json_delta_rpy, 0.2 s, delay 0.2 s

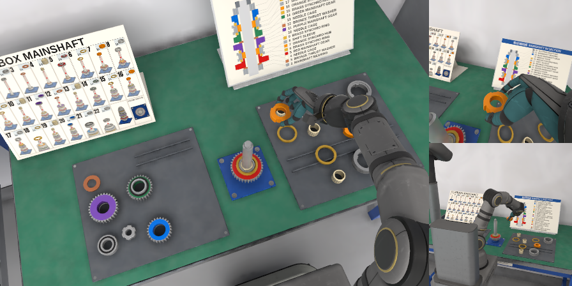R 530 -88 196, 12 57 -82, 98 -20 1, 29, tips 12 11 104, 13 67 105, 5 38 53. Base. Camera 151 165 983, 41 -9 -91, -31 -95 -5

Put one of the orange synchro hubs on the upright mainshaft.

{"arm": {"position": {"x": -17.2, "y": 34.5, "z": -1.5}, "rotation": {"roll": 0.2, "pitch": -0.3, "yaw": 3.0}, "grip": 0.17}}
